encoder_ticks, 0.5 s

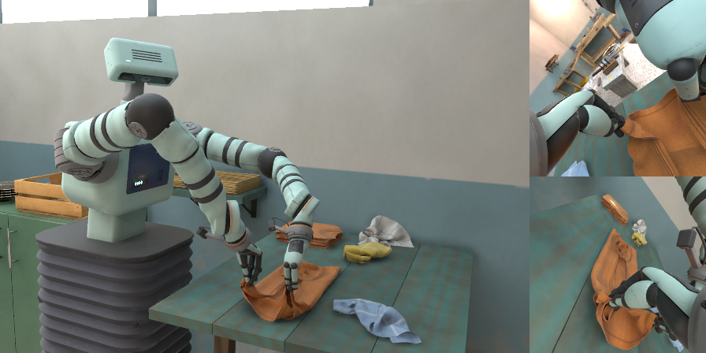R joints 114 45 -133 109 50 1 52, 446 -66 874, -1 0 -100, 31 95 0, 0, tips 12 39 105, 19 42 106, 4 37 105. L joints 86 24 -83 64 115 -48 -13, 558 -68 875, 0 0 -100, -26 96 0, 0, tips 11 -50 98, 17 -33 102, 4 -31 100. Torso joints 245. Base. Camera 944 -1110 1324, -40 90 -16, 91 41 3
3348,2556,538,3291,2614,2055,2635,0,12,39,105,19,42,106,4,37,105,3027,2319,1105,2772,3359,1500,1895,0,11,-50,98,17,-33,102,4,-31,100,245,0,0,2048

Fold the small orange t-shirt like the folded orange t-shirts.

3430,2527,498,3311,2616,2104,2649,0,20,79,78,15,16,90,5,25,97,3039,2350,1138,2781,3401,1447,1867,0,17,-69,85,14,-16,90,5,-26,97,245,0,0,2048
